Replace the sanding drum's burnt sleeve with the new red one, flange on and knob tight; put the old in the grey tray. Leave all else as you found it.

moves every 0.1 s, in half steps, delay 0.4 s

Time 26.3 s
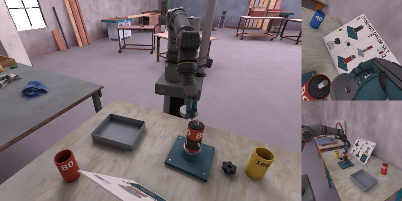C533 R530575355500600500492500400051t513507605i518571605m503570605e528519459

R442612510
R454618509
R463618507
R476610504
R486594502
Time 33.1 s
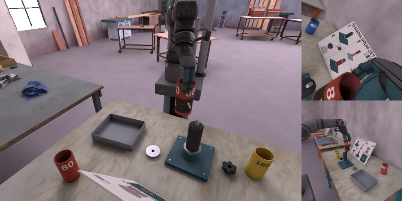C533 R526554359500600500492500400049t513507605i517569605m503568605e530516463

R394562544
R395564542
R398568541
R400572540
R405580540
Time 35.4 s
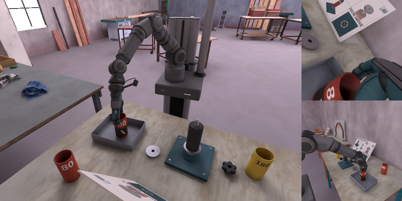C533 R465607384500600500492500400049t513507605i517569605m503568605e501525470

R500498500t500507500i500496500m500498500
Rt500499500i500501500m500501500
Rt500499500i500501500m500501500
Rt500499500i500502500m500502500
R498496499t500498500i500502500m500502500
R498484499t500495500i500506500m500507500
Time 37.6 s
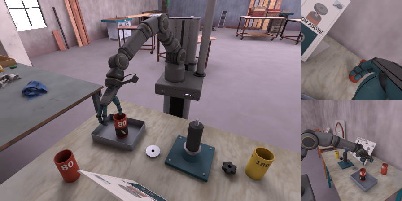C533 R463594369514598483447493416069t513499605i518580605m503580605e508525462

R491500454488540488500
R494500453486540487500
R493500454487538485500
R494502457489536486500
R494502462490532488500
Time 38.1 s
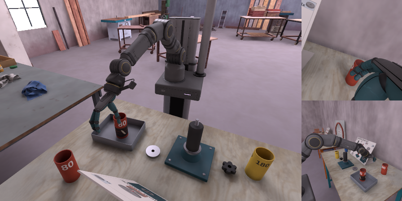C533 R461593358518593469423494436069t513499605i518580605m503580605e513530452

R497502474494522495500
R499500488496510498500
hold
hold
hold
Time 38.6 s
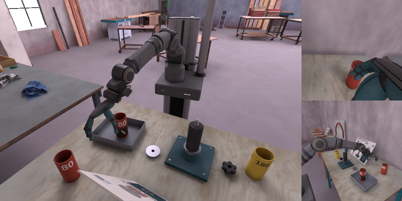C533 R460594346517588455406500465069t513499605i518580605m503580605e519539443

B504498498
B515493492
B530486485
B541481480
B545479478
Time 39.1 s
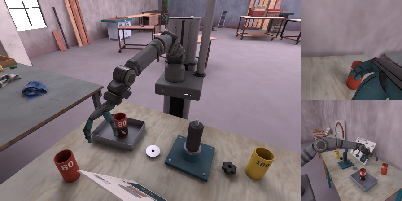C533 R459594344515587453405500469069t513499605i518580605m503580605e520541441

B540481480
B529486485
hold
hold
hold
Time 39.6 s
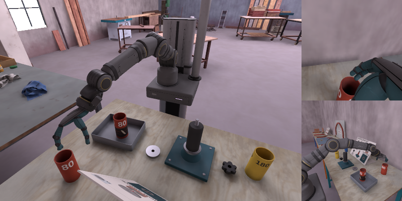C533 R435594336512587452403500475069t513499605i518580605m503580605e504541430

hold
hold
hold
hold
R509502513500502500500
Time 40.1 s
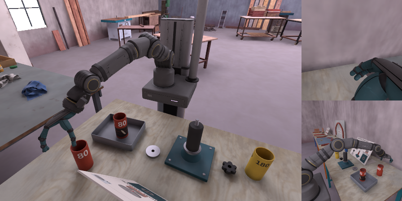C533 R429593334511587451403500476069t513499605i518580605m503580605e496541426

R518508527500506500500
R531512542500510500500
R534514550500512500500
R531512546500512500500
R525510536
R515506520
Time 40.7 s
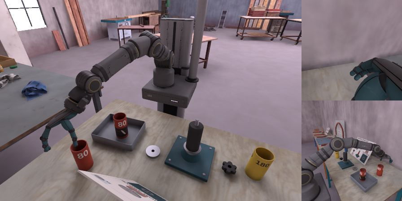C533 R429594335511587451403500477069t513499605i518580605m503580605e498538427

R505502509501502498500
hold
hold
hold
hold
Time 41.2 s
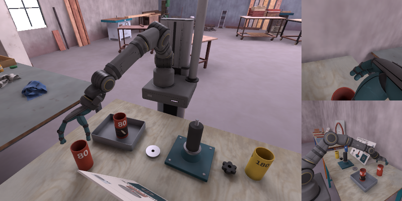C533 R436597345507586450401499485069t513499605i518580605m503580605e507531430

R499512502t500504500i500496500m500496500
R500524504t500506501m500498500
R500542504t500501500i500499500
R498548504t500502500i500498500m500499500
R499546502t500511500i500492501m500496500
R497534501t500499500i500499500m501500500
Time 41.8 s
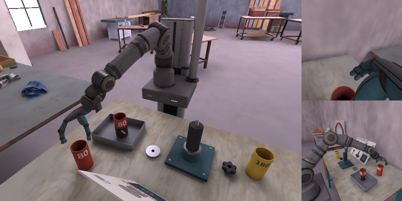C533 R436597345507587450401500485067t513500605i518579605m503579605e507531429

R497518501t500507500i500494500m500496500
Rt500496499i500503499m500500499
R500502500
Rt500496499m500501500
Ri500501500
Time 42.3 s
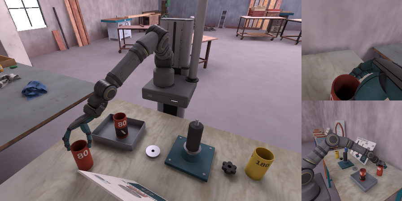C533 R436607345508587451401500485055t513507605i518573606m503575606e506534427

Rt500503500i500496500m500497500
Rt500507500i500494500m500495500
Ri500494500m500495500
Rt500506500i500494500m500495500
Rt500502500i500499500m500500501
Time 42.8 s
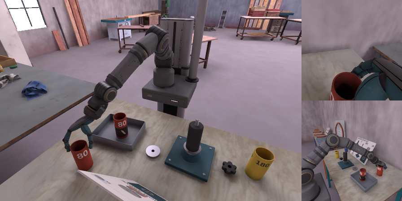C533 R436608345507587451401500485060t513503604i518576605m503575605e505534427

Rt500511500i500494500m500498500
Rt501521498i500488499m500495499
Rt502527496i499483498m500491498
R500496500
R500482500t502525495i499482497m500490498
R502464501
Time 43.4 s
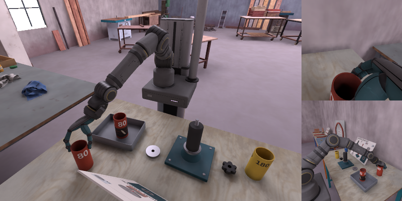C533 R436608345508587451401500485050t513508604i518571605m503571606e505534427

R514438503500496500500i500482498
R534418503500494500500
R562410506500490500500
R583412507500490500500
R598420510500488500500
